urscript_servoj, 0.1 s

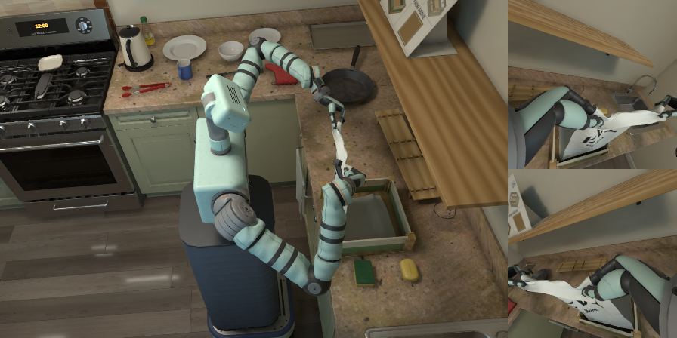R joints 47 37 0 127 113 -113 134, 393 -95 1365, -14 89 -44, 96 0 -29, 0, tips 13 34 105, 18 42 105, 4 40 106. L joints 84 90 -64 129 117 -39 102, 393 109 1365, -14 -89 -44, -96 0 29, 0, tips 14 -35 105, 19 -43 106, 5 -40 105. Torso joints 421. Base. Camera 116 -968 2421, -2 65 -76, 100 -5 -7
servoj([0.8181, 0.6452, 0.0012, 2.2166, 1.9732, -1.9804, 2.3348]) # right
rq_move(255) # right
set_thumb([0.013, 0.034, 0.105]) # right
set_index([0.018, 0.042, 0.105]) # right
set_middle([0.004, 0.040, 0.106]) # right
servoj([1.4659, 1.5626, -1.1225, 2.2465, 2.0349, -0.6795, 1.7805]) # left
rq_move(255) # left
set_thumb([0.014, -0.035, 0.105]) # left
set_index([0.019, -0.043, 0.106]) # left
set_middle([0.005, -0.040, 0.105]) # left
set_torso([0.421])
set_base([0.000, 0.000, 0.0000])

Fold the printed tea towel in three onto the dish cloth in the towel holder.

servoj([0.7919, 0.6023, 0.0001, 2.1823, 1.9299, -1.9830, 2.2751]) # right
rq_move(254) # right
set_thumb([0.016, 0.061, 0.092]) # right
set_index([0.016, 0.023, 0.096]) # right
set_middle([0.004, 0.030, 0.100]) # right
servoj([1.4402, 1.5293, -1.1383, 2.2131, 2.0028, -0.6609, 1.7569]) # left
set_thumb([0.016, -0.062, 0.093]) # left
set_index([0.015, -0.025, 0.097]) # left
set_middle([0.004, -0.032, 0.101]) # left
set_torso([0.420])
